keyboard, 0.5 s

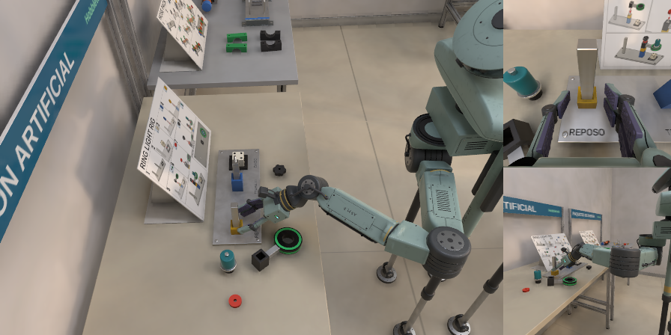R -69 1065 748, -81 58 0, 0 0 100, 58. Camera 1979, -3 74 67, 100 4 0

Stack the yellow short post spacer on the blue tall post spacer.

> a17 f18
